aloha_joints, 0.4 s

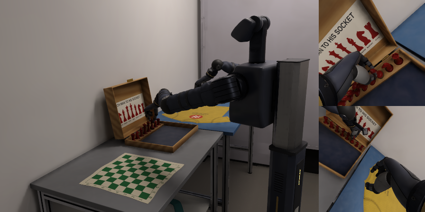R joints 73 59 -62 113 68 -74 32, 543 -223 223, -1 1 -100, 94 34 0, 22, tips 15 21 124, 15 73 125, 6 43 74, -10 40 66, -21 39 59. L joints 70 5 -71 52 29 -67 62, 740 44 78, 7 0 -100, -98 -20 -7, 5, tips 15 -33 124, 16 -61 125, 7 -45 63, -10 -43 56, -22 -42 51. Torso joints 682. Base. Camera -555 1191 608, 71 -67 -24, -69 -72 -4
[1.217, 0.089, -1.244, 0.899, 0.504, -1.171, 1.082, 0.05, 0.015, -0.033, 0.124, 0.016, -0.061, 0.125, 0.007, -0.045, 0.063, -0.010, -0.043, 0.056, -0.022, -0.042, 0.051, 1.275, 1.026, -1.090, 1.979, 1.185, -1.285, 0.564, 0.23, 0.015, 0.021, 0.124, 0.015, 0.073, 0.125, 0.006, 0.043, 0.074, -0.010, 0.040, 0.066, -0.021, 0.039, 0.059, 0.682, 0.000, 0.000, 0.000]

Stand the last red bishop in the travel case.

[1.205, 0.081, -1.246, 0.878, 0.495, -1.150, 1.084, 0.00, 0.018, -0.050, 0.118, 0.018, -0.045, 0.119, 0.007, -0.045, 0.063, -0.010, -0.043, 0.056, -0.021, -0.041, 0.051, 1.275, 1.026, -1.090, 1.979, 1.186, -1.284, 0.564, 0.23, 0.015, 0.021, 0.124, 0.015, 0.071, 0.125, 0.006, 0.044, 0.074, -0.010, 0.040, 0.066, -0.021, 0.039, 0.059, 0.682, 0.000, 0.000, 0.000]
